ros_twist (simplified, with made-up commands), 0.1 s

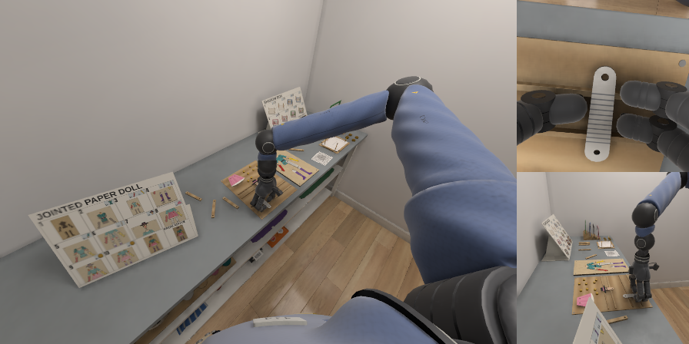R 627 -172 9, 0 0 -100, -53 85 0, 25, tips 0 -24 159, 15 23 160, -15 23 160. Base. Camera 137 -24 720, 70 -16 -69, -22 -97 0

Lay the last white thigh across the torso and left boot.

twist: {linear: {x: 0.000, y: 0.000, z: 0.000}, angular: {x: 0.00, y: 0.00, z: 0.00}}
gripper: {position: 0.023}
thumb: {thumb_x: 0.000, thumb_y: 0.026, thumb_z: -0.002}
index: {index_x: 0.000, index_y: -0.024, index_z: 0.009}
middle: {middle_x: 0.000, middle_y: -0.020, middle_z: 0.000}
cmd_vel: {linear: {x: 0.000, y: 0.000}, angular: {z: 0.00}}
